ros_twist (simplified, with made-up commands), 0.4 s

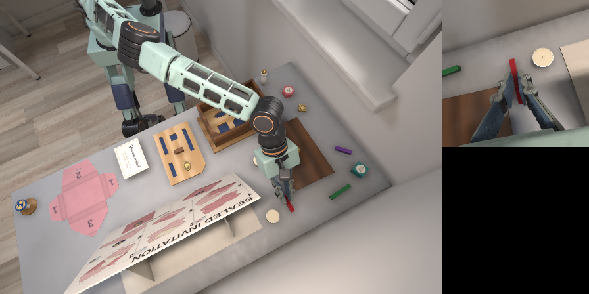R 680 515 29, 50 18 -85, 34 -94 0, 11. Base. Camera 810 380 748, -39 -5 -92, 10 99 -9

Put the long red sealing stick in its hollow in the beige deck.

twist: {linear: {x: -0.015, y: -0.011, z: 0.061}, angular: {x: 0.00, y: 0.00, z: 0.00}}
gripper: {position: 0.000}
cmd_vel: {linear: {x: 0.000, y: 0.000}, angular: {z: 0.000}}
